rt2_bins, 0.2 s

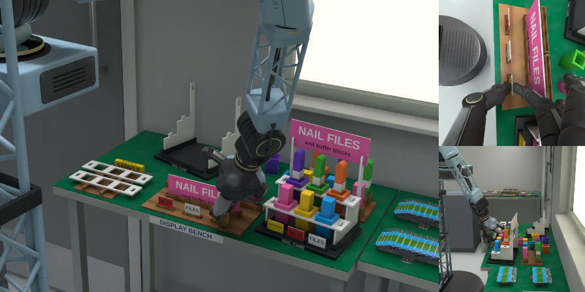R 432 -251 823, 20 41 -89, 98 -1 21, 0, tips 0 -12 176, 30 107 170, 0 9 178, -30 107 170. Camera -756 -957 1605, 78 48 -41, 53 -85 2

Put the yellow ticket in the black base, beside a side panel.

0 129 132 150 128 128 127 255 128 128 128 128 126 129 128 128 128 128 127 128
